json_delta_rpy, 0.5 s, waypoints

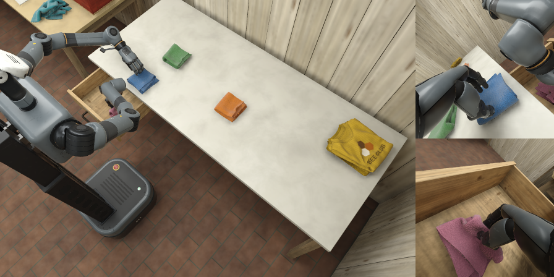R 380 170 693, -1 -23 -97, -33 92 -21, 0, tips 26 43 121, 25 64 126, 6 56 125, -13 52 120. L 571 159 864, -1 -24 -97, 5 97 -24, 43, tips 16 -17 124, 26 -77 125, 6 -77 125, -15 -77 121. Base. Camera 60 -928 2230, 30 32 -90, 66 -75 -4

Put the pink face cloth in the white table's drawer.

{"right": {"position": {"x": 0.0, "y": 5.2, "z": 3.4}, "rotation": {"roll": -0.8, "pitch": -0.1, "yaw": 0.0}, "thumb": {"thumb_x": -3.0, "thumb_y": 29.3, "thumb_z": -16.6}, "index": {"index_x": -2.1, "index_y": -28.6, "index_z": -12.3}, "middle": {"middle_x": 0.0, "middle_y": -11.1, "middle_z": -6.1}, "ring": {"ring_x": -0.1, "ring_y": 0.0, "ring_z": 0.0}}, "left": {"position": {"x": 0.0, "y": 0.2, "z": -0.2}, "thumb": {"thumb_x": 0.1, "thumb_y": 0.2, "thumb_z": 0.0}, "index": {"index_x": -0.2, "index_y": -0.1, "index_z": 0.0}, "middle": {"middle_x": 0.0, "middle_y": 0.8, "middle_z": -0.1}, "ring": {"ring_x": 0.2, "ring_y": 0.5, "ring_z": 0.0}}, "base": {"forward": 0.2, "left": 0.0, "turn_left": 0.0}}
